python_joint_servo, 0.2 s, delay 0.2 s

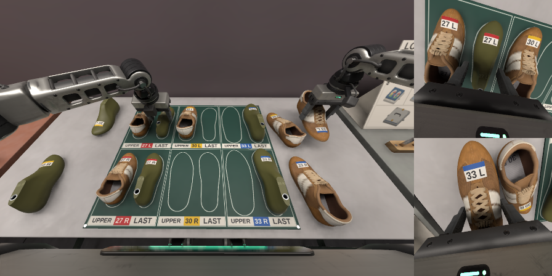R joints 93 58 -105 75 -85 78 18, 502 -410 76, 1 -1 -100, 4 100 -1, 76. L joints 76 42 -85 95 -112 78 55, 516 185 57, 24 0 -97, -1 -100 0, 63. Torso joints 362. Base. Head 0 53. Camera 115 0 447, 61 0 -80, 0 -100 0
right.servo_j([1.628, 1.018, -1.835, 1.303, -1.491, 1.366, 0.310])
right.gripper.move(0.076)
left.servo_j([1.333, 0.728, -1.492, 1.666, -1.955, 1.361, 0.957])
left.gripper.move(0.063)
torso.move(0.362)
base.move(0.000, 0.000, 0.000)
head.move(0.001, 0.919)

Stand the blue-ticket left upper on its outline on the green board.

right.servo_j([1.726, 0.950, -1.817, 1.384, -1.458, 1.467, -0.126])
right.gripper.move(0.073)
left.servo_j([1.404, 0.788, -1.440, 1.656, -1.865, 1.434, 0.863])
left.gripper.move(0.070)
torso.move(0.360)
